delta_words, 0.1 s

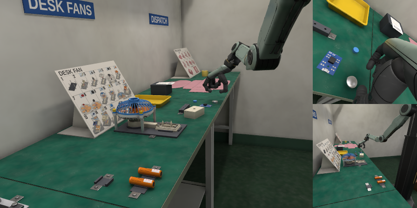R 314 303 1326, 0 100 0, -80 0 60, 27, tips 22 25 129, 22 88 130, 8 53 89, -13 49 79. Base. Camera 1156, -1 25 97, 100 6 0

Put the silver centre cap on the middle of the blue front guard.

R left 3 down 9 near 3 open 1t500500500i500500500m500500500r500500500 B500500500
